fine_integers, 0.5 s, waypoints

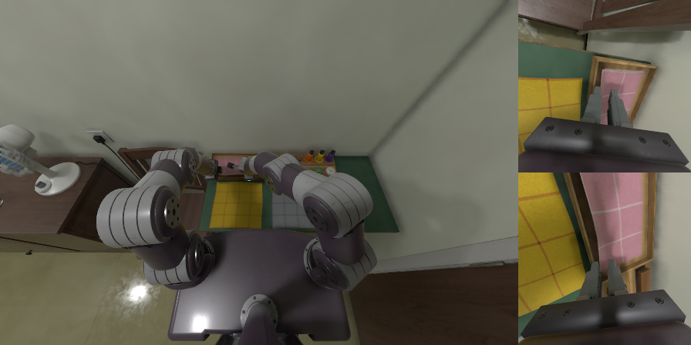R 502 45 63, 42 0 -91, 91 -1 42, 16. L 502 225 63, 42 0 -91, 91 1 42, 16. Base. Head 0 58. Camera 11 1 849, 53 0 -85, 0 -100 0
50188,4530,6296,19919,19679,4348,1632,50249,22541,6336,19734,19874,4330,1630,0,0,0,15,10103

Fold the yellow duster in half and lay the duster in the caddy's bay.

49747,4503,6457,19939,19680,4304,1632,49774,22481,6414,19856,19962,4295,1630,7,-24,0,22,10096
